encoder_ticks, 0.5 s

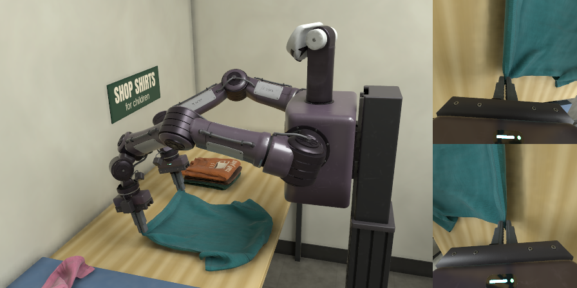R joints 107 8 -137 60 -68 47 49, 566 -151 845, -24 0 -97, 97 0 -24, 5. L joints 107 7 -137 60 -68 47 48, 568 150 845, -24 0 -97, -97 1 24, 3. Torso joints 653. Base. Camera -35 1148 1539, 31 -89 -35, -95 -31 -4
3262,2136,484,2731,1273,2580,2601,5,3262,2133,484,2726,1277,2582,2596,3,653,0,0,2048

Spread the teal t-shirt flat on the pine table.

3200,2079,433,2612,1291,2631,2568,7,3198,2071,427,2601,1293,2640,2563,0,653,0,0,2048
